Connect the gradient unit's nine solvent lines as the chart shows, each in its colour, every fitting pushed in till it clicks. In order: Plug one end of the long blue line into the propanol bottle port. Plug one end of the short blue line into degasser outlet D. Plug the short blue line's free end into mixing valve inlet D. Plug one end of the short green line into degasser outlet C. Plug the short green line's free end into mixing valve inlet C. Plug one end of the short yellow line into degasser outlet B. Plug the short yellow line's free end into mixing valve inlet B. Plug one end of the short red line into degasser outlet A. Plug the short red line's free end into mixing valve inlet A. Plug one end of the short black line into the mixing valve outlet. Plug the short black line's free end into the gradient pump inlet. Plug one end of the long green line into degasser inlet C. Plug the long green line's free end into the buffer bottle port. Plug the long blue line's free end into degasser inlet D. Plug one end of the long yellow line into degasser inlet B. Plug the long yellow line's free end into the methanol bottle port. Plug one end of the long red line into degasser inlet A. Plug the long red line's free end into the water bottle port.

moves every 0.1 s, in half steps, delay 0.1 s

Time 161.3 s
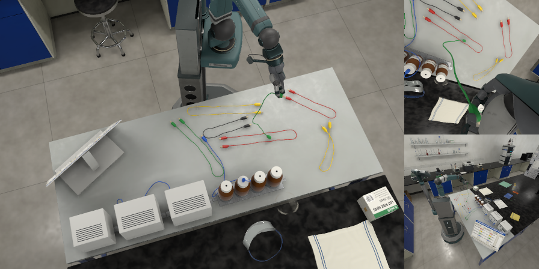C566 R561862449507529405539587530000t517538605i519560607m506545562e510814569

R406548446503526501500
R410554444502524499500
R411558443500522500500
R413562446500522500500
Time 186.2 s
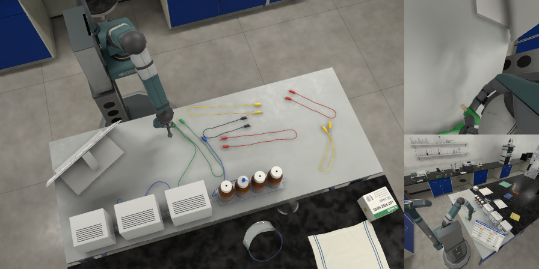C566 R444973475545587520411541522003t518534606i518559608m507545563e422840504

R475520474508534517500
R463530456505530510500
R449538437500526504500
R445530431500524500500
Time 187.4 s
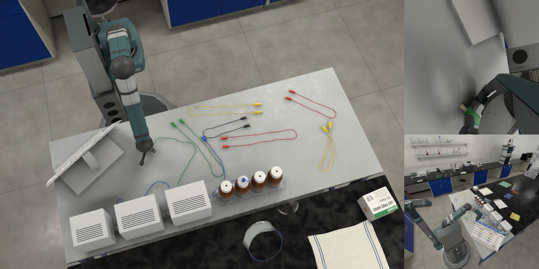C566 R422983449543590506426531560003t518534606i518559608m507545563e409857486

hold
hold
Rt500515492i504484489
Rt500505498i501494497
Rt500499500i500501500
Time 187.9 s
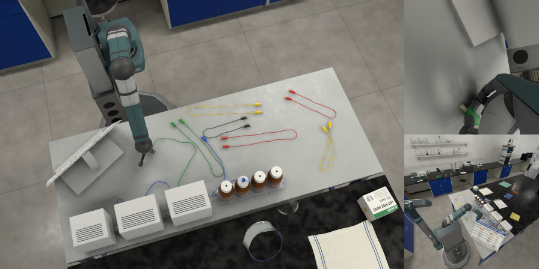C566 R422984448543590506427531560003t518534606i518559608m507545563e409858485

Rt501496500i500503500
Rt500494501i499505500
Rt500494501i499506500m500499505
Rt500498500i500504499m500500506
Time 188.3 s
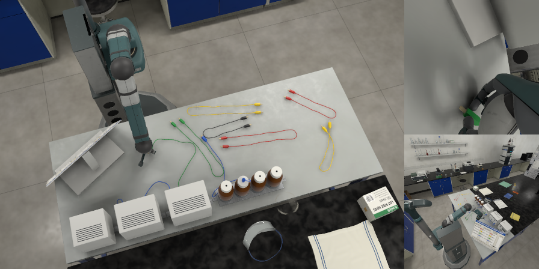C566 R422984448543590506427531560008t518531606i518562608m507545563e409858485

Ri500501499m500500506
Rt500499500i500502500m500500505
R500496500m500499504
R500490500m500499504
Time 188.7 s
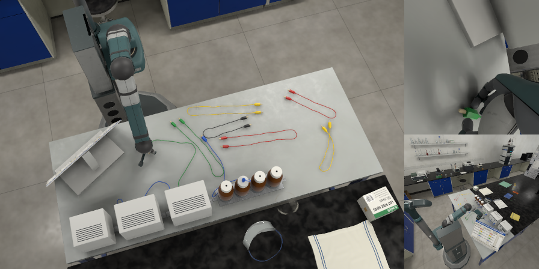C566 R422984448543590506426531560013t518528607i518566608m507545571e409857485

R500482500
R500472500
R500464500
R500470500
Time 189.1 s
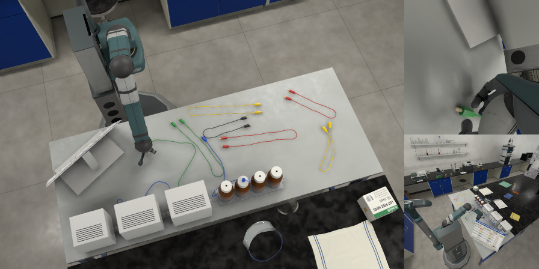C566 R422980448543590506427531560014t518527607i517567608m507544574e409855487

R500484500
hold
hold
R507478505498492496500
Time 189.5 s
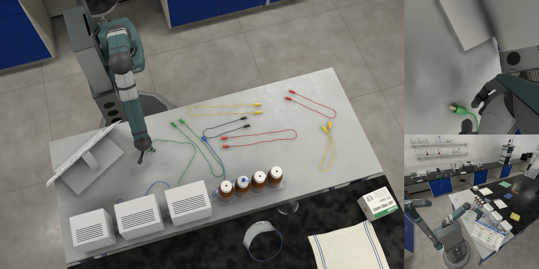C566 R422976448543590506427531560014t518527607i517567608m507544574e408853488

R518456514495484492500
R539452530493470489500
R561464544493456487500
R576476552492444483500
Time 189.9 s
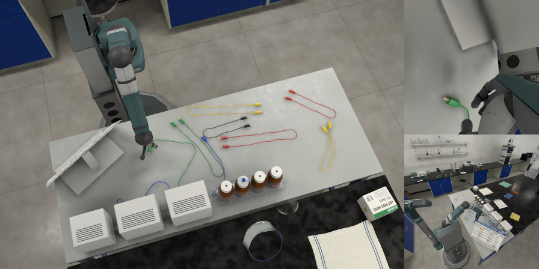C566 R427969453547588509420538547014t518527607i517567608m507544574e411844496

R583484560490438483500
R585490562490438483500
R585492560490436483500
R584494558492436483500
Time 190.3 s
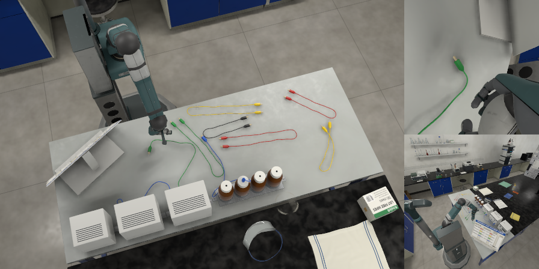C566 R446965466550583525414550506014t518527607i517567608m507544574e419838506

R584498558492436485500
R584500558492436485500
R584500556490436485500
R584500556490436485500
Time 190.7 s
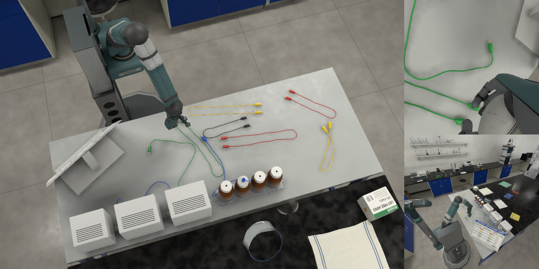C566 R464965479543580542426558465014t518527607i517567608m507544574e428836514

R586502557490434485500
R589504559490434485500
R591504559491436487500
R593504561491436487500
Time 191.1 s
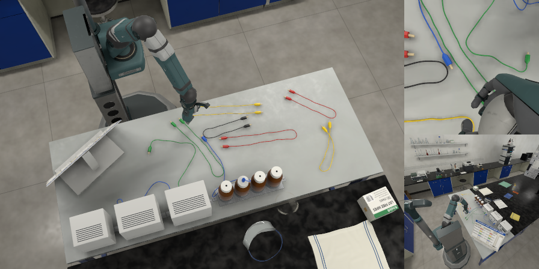C566 R480965491530579553453561436014t518527607i517567608m507544574e434836519

R593506563491436487500
R595506565488436485500
R595506565488436485500
R595506567489436487500
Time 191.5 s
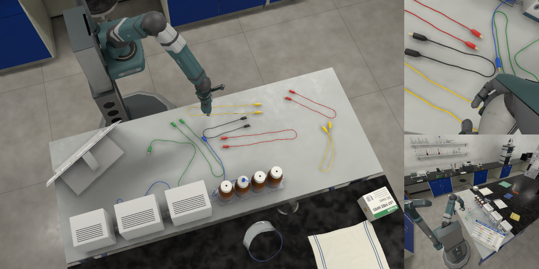C566 R501966506509582557499557418014t518527607i517567608m507544574e445840528

R596508569489438487500
R593508567489442487500
R587506561489448487500
R578506556489454487500
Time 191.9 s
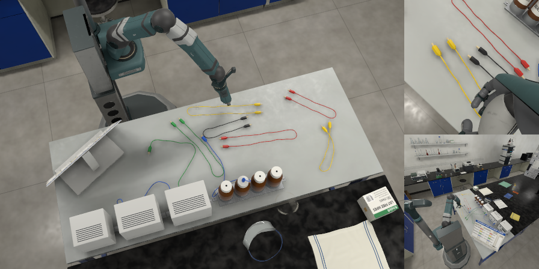C566 R519968519492586550540549422014t518527607i517567608m507544574e453845535

R567508549491460489500
R541504532493476493500
R515502512
R502500502500500498500
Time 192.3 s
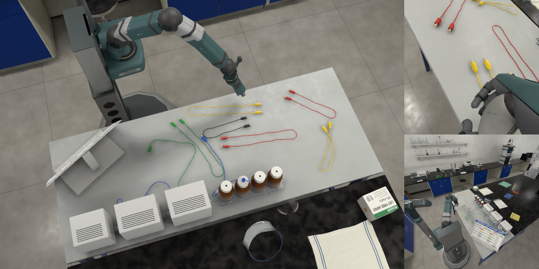C566 R530969527486589543559542432014t518527607i517567608m507544574e457848539

hold
B500500499
B498500494
B496500485
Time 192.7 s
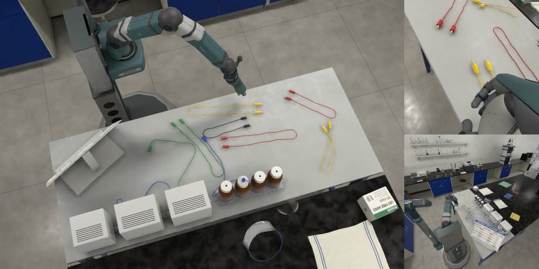C566 R530969527486589543560542432014t518527607i517567608m507544574e457848539

B493500474
R500498498 B490500463
R500500498 B487501453
B484501443
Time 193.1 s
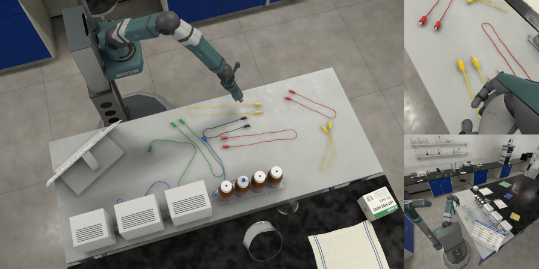C566 R525969516489589543555542428014t518527607i517567608m507544574e453848533

R498500498 B482501436
B480501429
R499498498 B479501424
B478502420
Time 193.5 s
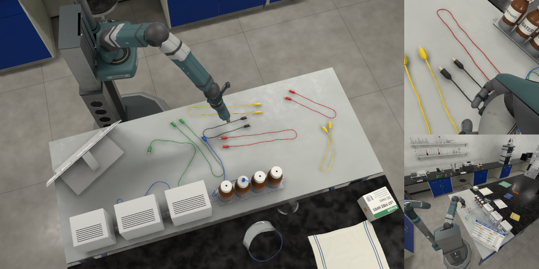C566 R506969484498589545539542418014t518527607i517567608m507544574e437848513

B477502417
B477502417
R498500501 B477502418
B478502420
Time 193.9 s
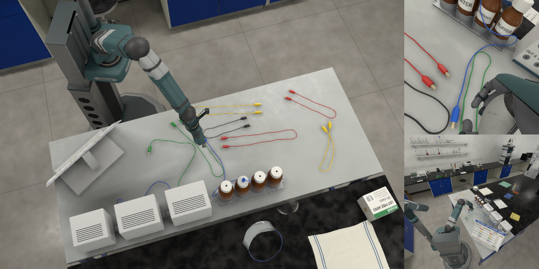C566 R481969456508589544521542412014t518527607i517567608m507544574e422848501

B478502424
B480502430
B482501436
R501500501 B484501444
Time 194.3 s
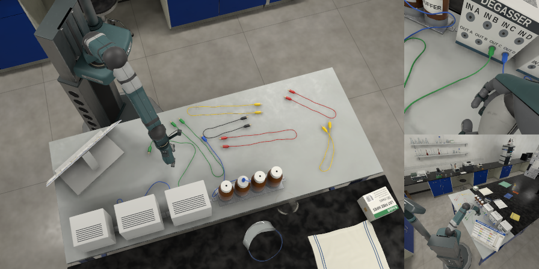C566 R444969432518589541499542409014t518527607i517567608m507544574e396848489

B487501452
B490501462
B492501473
R503500500 B495500484
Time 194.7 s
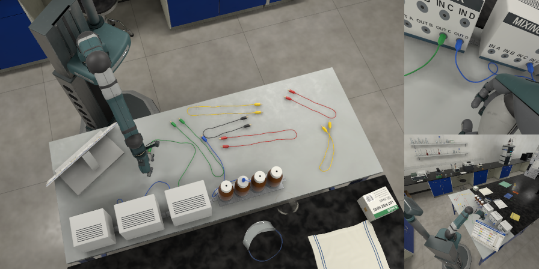C566 R425969423523589538488542410014t518527607i517567608m507544574e386848486

R503500502
hold
hold
hold
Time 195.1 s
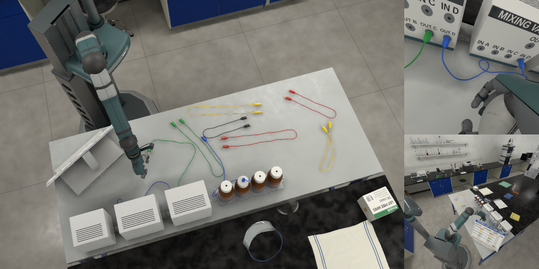C566 R421969422524589538485542410014t518527607i517567608m507544574e383848486

R501458503492482502500
R504416505481462504500
R503390509475452505500
R502388511476452508500
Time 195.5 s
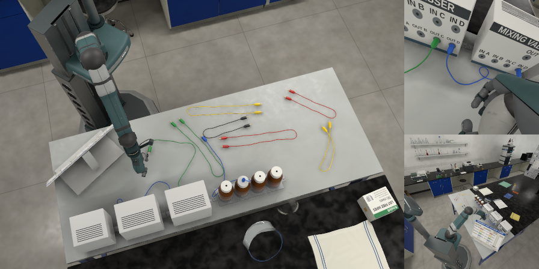C566 R421958422517593533501533406014t518527607i517567608m507544574e380839493

R503388509474452509500
R504388512473452511500
R505388518472452513500
R504388519472452513500
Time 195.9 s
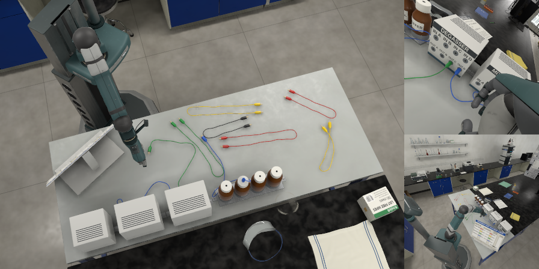C566 R420935424501598517532516407014t518527607i517567608m507544574e375827508

R506390521471452514500
R504390522470454516500
R502390526470454516500
R503394531469456518500
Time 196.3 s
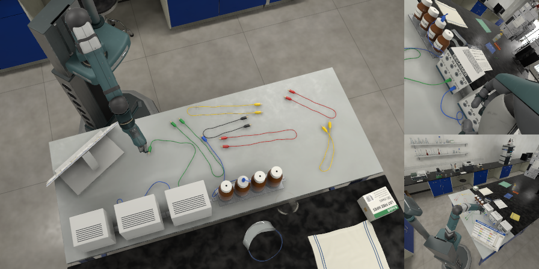C566 R420912428488599493561502421014t518527607i517567608m507544574e368818524

R503412545466454518500
R500442558466454518500
R500508558465456520500
R501570546465458520500
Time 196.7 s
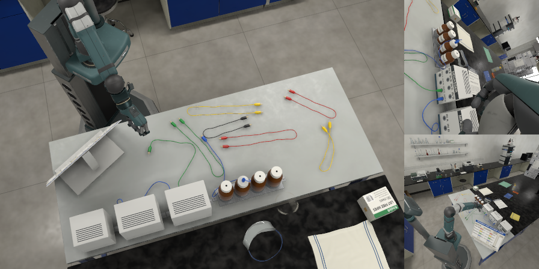C566 R420896436482592464584495446014t518527607i517567608m507544574e361814539

R502602533468462519500
R502604526469468518500
R500596522473474516500
R499594519479480513500
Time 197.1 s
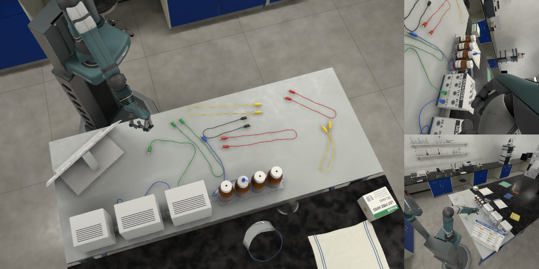C566 R420916442483578439595497470014t518527607i517567608m507544574e365816534

R500598514488488507500
R501606513
R501610513500498500500
R502612511500498500500
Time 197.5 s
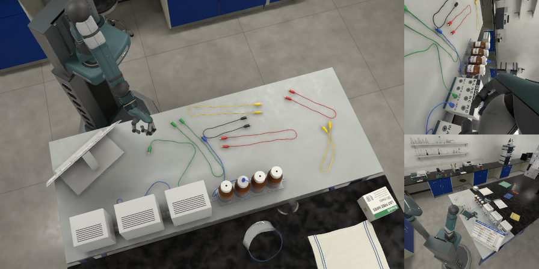C566 R420936445485572432597500477014t518527607i517567608m507544574e375821519

R501612510
R502612508
R500610507
R501604506
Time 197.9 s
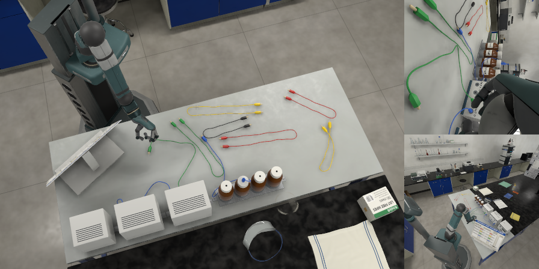C566 R420957446485572432598500478014t518527607i517567608m507544574e385832506

R502592504
R501576503
R501544503
R501516503
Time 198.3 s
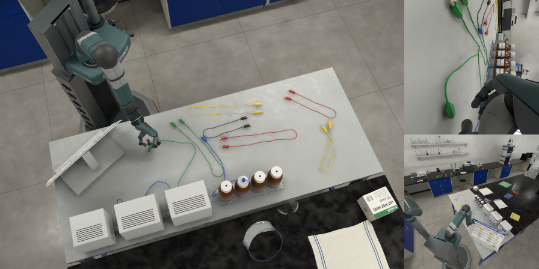C566 R420976447485572432598500478014t518527607i517567608m507544574e394848493

hold
hold
R501498498
hold
